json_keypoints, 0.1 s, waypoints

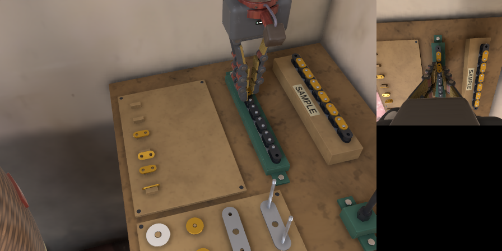R 618 -77 814, 0 1 -100, 90 -43 0, 12. Base. Camera 249 -407 1281, 37 53 -76, 78 -62 -6
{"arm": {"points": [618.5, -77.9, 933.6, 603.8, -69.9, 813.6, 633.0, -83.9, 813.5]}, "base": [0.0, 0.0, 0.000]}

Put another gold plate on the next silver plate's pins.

{"arm": {"points": [618.1, -78.5, 929.9, 604.8, -71.2, 810.0, 631.1, -83.8, 809.9]}, "base": [0.0, 0.1, 0.000]}
